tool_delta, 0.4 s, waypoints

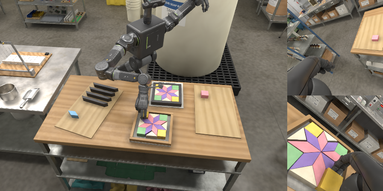R -3 1036 929, -1 100 0, -15 0 -99, 46, tips 15 17 124, 24 78 125, 7 78 125, -10 42 56, -22 42 51. L 399 649 1634, 0 100 0, -67 0 74, 96, tips 15 12 123, 21 -106 124, 4 -106 125, -13 -107 122, -28 -104 102. Base. Camera 1100, -1 69 73, 100 1 0

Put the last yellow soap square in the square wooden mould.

R500500500500500500507t500496500i500505500m500505500r500500500l500500500 L500500500 B500500500
